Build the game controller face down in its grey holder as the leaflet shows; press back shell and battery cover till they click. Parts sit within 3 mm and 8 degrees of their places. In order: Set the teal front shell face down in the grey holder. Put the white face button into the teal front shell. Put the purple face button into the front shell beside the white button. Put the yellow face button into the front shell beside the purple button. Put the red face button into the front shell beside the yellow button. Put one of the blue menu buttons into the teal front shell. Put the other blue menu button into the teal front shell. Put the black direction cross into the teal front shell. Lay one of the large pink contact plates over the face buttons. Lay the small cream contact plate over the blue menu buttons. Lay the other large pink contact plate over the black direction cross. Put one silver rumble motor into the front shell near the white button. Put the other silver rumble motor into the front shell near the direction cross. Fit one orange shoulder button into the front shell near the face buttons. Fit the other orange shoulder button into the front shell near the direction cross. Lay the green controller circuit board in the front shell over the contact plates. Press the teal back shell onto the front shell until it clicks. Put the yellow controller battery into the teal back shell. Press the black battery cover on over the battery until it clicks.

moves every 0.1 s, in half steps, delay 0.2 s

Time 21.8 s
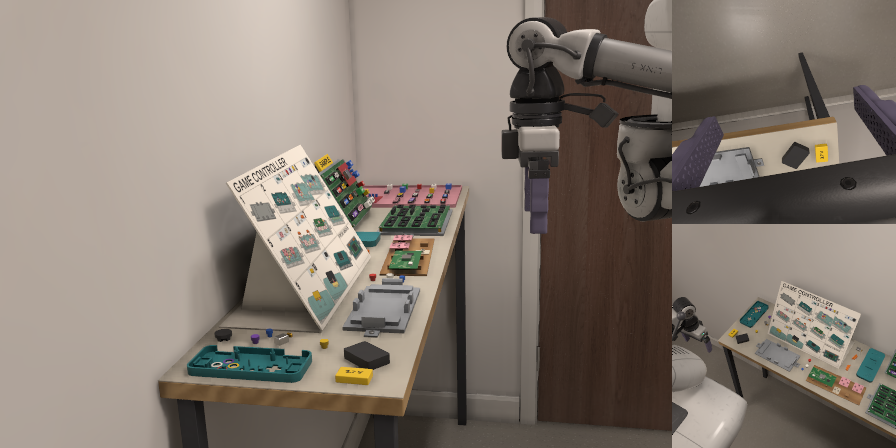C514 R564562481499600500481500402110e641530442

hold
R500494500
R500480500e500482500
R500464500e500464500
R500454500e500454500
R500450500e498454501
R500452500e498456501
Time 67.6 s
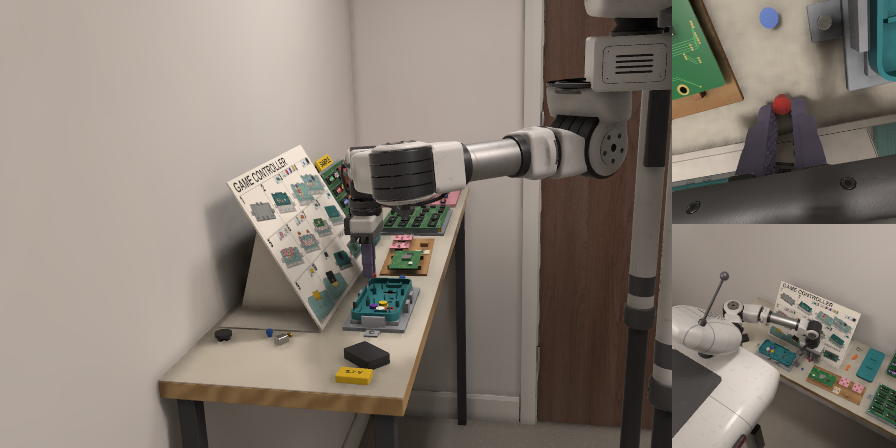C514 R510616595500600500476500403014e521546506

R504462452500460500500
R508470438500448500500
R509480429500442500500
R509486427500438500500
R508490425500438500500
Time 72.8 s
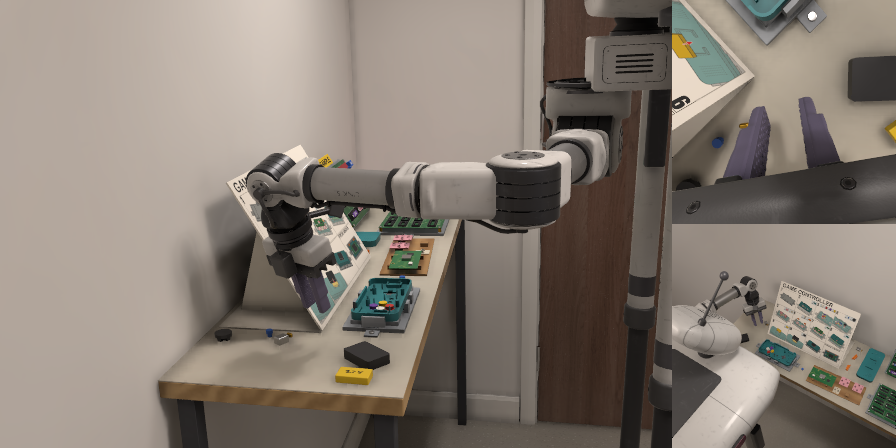C514 R482604518522595522570501429026e553548469

R434512536500504500500
R466508523
R489504510
R499500503498500501500
hold
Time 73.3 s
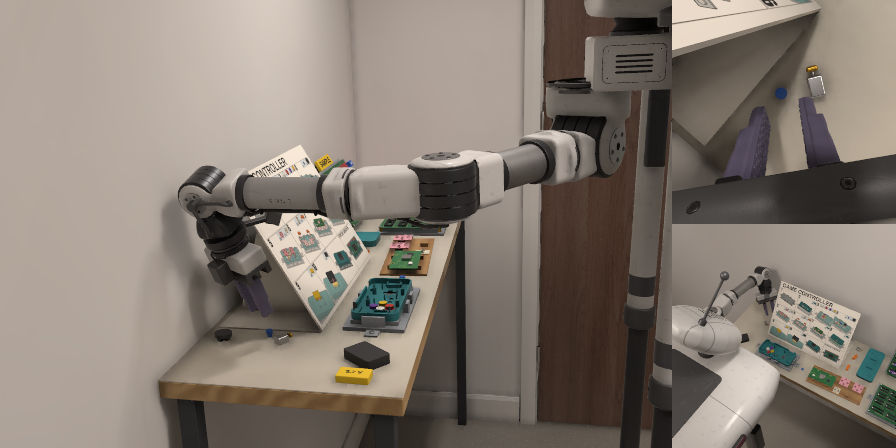C514 R462607525526594523565501424026e533550487

hold
R503512503
R506522506
R507530508
R505532507
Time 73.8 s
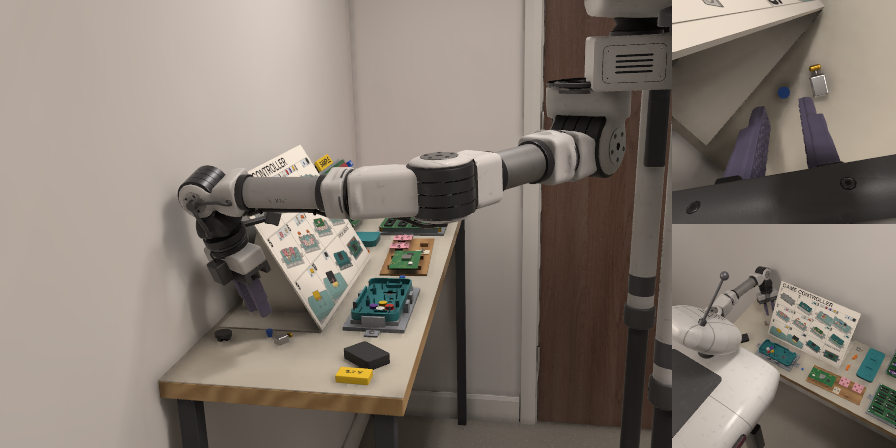C514 R462608526526594522565500424026e533550487

R503528503
R501522502
R500516500
R500512500
R499510498
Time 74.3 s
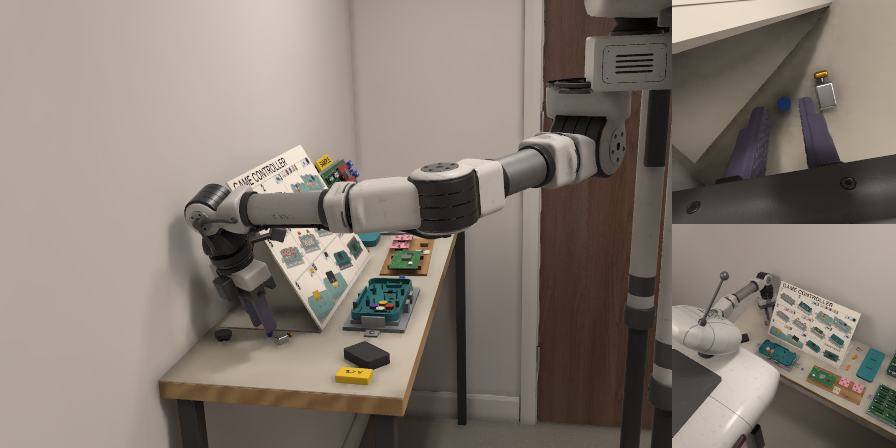C514 R463615527526594522565500424026e533554487

R500508500
R500504500
hold
R500500500500500500484
hold
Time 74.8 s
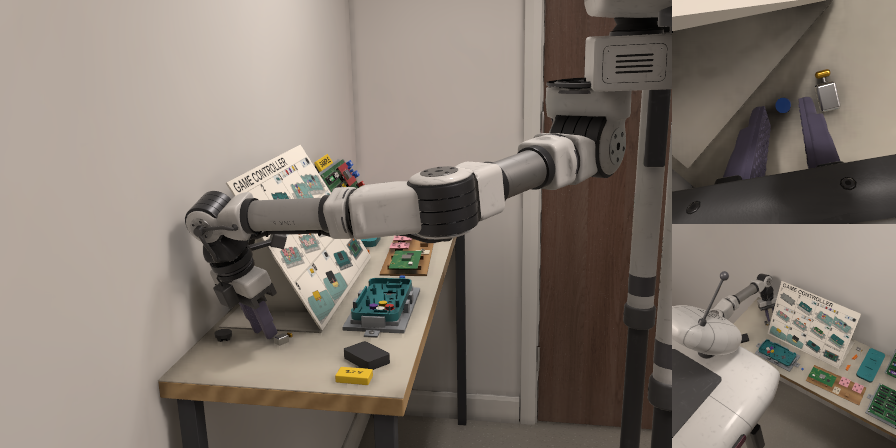C514 R463618527526594522565500424026e533555487

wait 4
R500500500500500500497
hold
hold
hold
R500478500
R501454497
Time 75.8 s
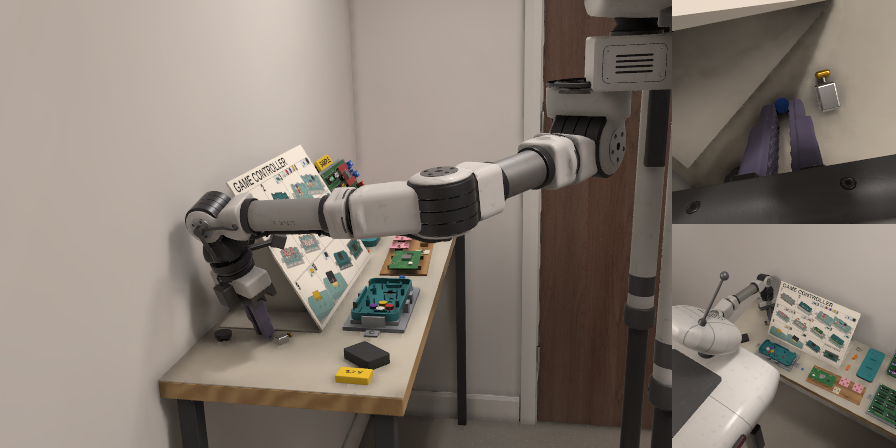C514 R463618527526594522565500424011e533555487

R505430490
R514420480
R544434461
R577460454
R600480484
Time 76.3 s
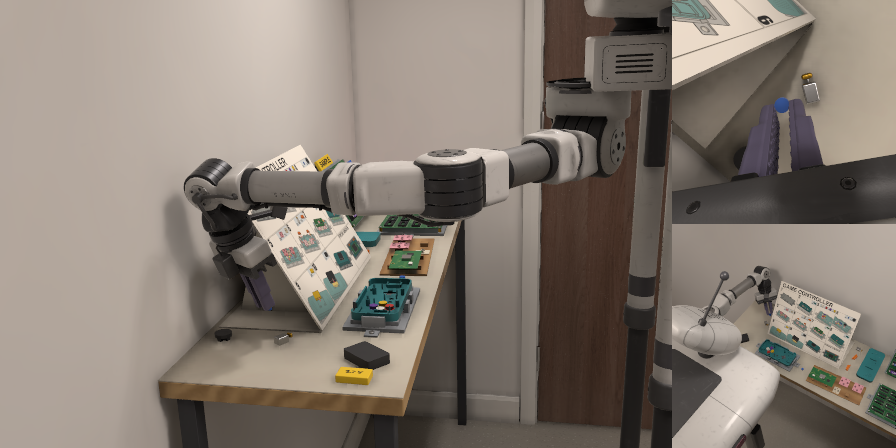C514 R465603524526594522565500424011e535548485

R609492528500502500500
R606502561499508498500
R600508573499516498500
R594514582501528497500
R589516585501538497500
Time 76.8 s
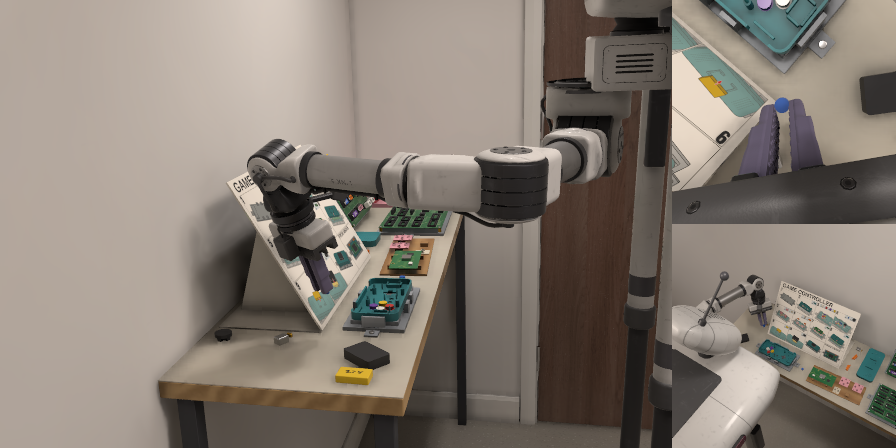C514 R491599528526594521562500421011e552546470

R583520587502546499500
R575524582502550499500
R557528565502544499500
R537526546500532500500
R521518524499516498500
